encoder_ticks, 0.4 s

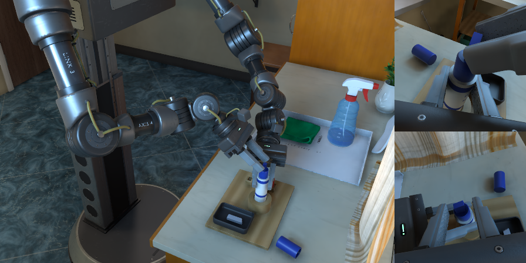R joints 29 17 -75 96 37 -64 -145, 561 -55 170, 77 10 -63, 13 -99 0, 35. L joints 38 10 -70 52 -19 18 -150, 572 -59 104, 31 -88 -36, -94 -34 0, 31. Torso joints 846. Base. Camera 846 -818 827, -44 69 -57, 84 54 0
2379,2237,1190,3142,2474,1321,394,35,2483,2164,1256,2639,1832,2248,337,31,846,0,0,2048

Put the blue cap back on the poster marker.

2371,2296,1157,3218,2539,1286,378,49,2483,2163,1255,2637,1832,2249,337,0,846,0,0,2048
